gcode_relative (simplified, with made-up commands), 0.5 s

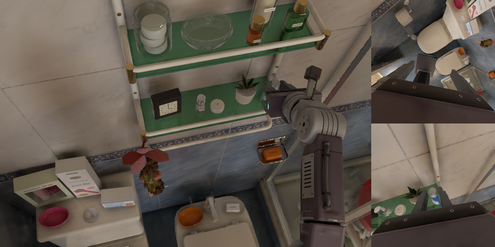R 362 -714 570, 47 -61 -64, -79 -61 0, 32. L 402 -67 489, 0 0 -100, 0 -100 0, 110. Camera 307 -176 1303, 23 -40 -89, -85 -53 2

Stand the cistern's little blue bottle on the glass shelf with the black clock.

T1 G91 G1 X-21.4 Y27.6 Z28.0 A-0.1 B-0.1 C0.1 S52.5
